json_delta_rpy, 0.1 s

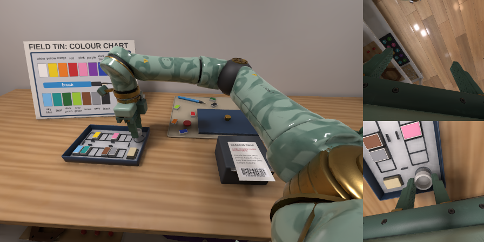R 585 -228 44, 0 0 -100, 64 -77 0, 31. L 338 308 105, -2 0 -100, 0 100 0, 110. Base. Head -46 37. Camera 221 -62 369, 55 -57 -61, -72 -69 0

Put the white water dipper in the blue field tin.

{"right": {"position": {"x": -0.1, "y": -0.2, "z": -4.0}, "grip": 0.00}}
